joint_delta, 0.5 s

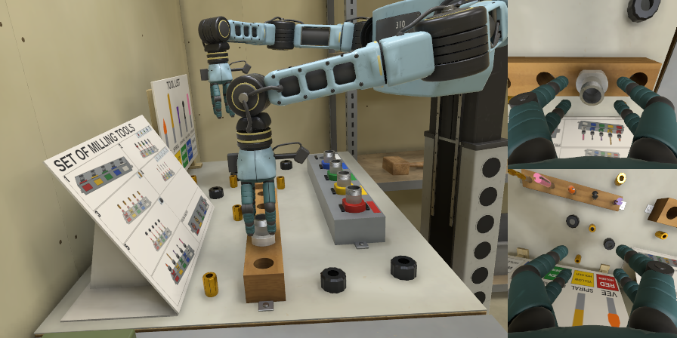R joints 98 30 -93 73 97 -93 -47, 562 -161 236, 0 0 -100, 0 100 0, 61, tips 19 -39 131, 19 38 132, -19 38 132, -19 -38 132. L joints 81 45 -91 71 86 -81 -77, 568 301 98, 0 0 -100, 24 97 0, 61, tips 18 39 131, 19 -38 131, -19 -39 131, -19 39 131. Torso joints 716. Base. Camera 681 896 376, -17 -94 -29, -98 20 -9

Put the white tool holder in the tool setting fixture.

R500500500500500500500501t500500499i500500500m500500500r500500500 L475491497486491525497483t500490500i500508500m500508500r500491500 B500500500
